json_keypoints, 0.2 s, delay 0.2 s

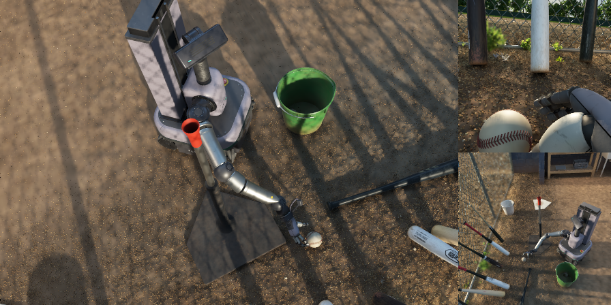R 663 -447 75, 70 11 -71, 24 -97 9, 81, tips 12 -11 103, 18 89 104, 3 89 105, -11 90 102. Camera 696 -1018 2029, -23 39 -89, 94 33 -10
{"arm": {"points": [578.7, -459.7, 159.8, 650.5, -398.2, 70.4, 675.0, -495.3, 79.9], "thumb": [12.4, -10.7, 103.1], "index": [18.0, 88.6, 104.3], "middle": [2.9, 89.2, 105.4], "ring": [-10.6, 89.8, 102.4]}}

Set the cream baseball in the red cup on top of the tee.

{"arm": {"points": [610.4, -455.4, 127.1, 684.5, -394.8, 39.0, 709.2, -491.7, 50.6], "thumb": [13.2, -10.8, 103.5], "index": [18.0, 88.7, 104.3], "middle": [2.9, 89.2, 105.3], "ring": [-10.5, 89.2, 102.5]}}
